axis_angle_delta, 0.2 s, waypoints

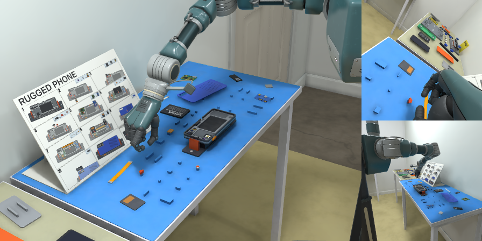R 604 120 76, 3 5 -100, 54 84 6, 8, tips 18 31 106, 18 64 108, 6 43 74, -10 40 66, -22 39 60. Base. Camera 423 1212 799, 6 -86 -50, -100 -6 -3

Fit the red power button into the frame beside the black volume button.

position: 1.4 1.9 -3.5; rotation: 0.40 -0.89 -0.20 0.6; gripper: 0.8; thumb: 0.0 0.0 0.0; index: 0.0 0.0 0.0; middle: 0.0 0.0 -0.1; ring: 0.0 0.0 0.0; little: 0.0 0.0 0.0
base: 0.0 0.0 0.0
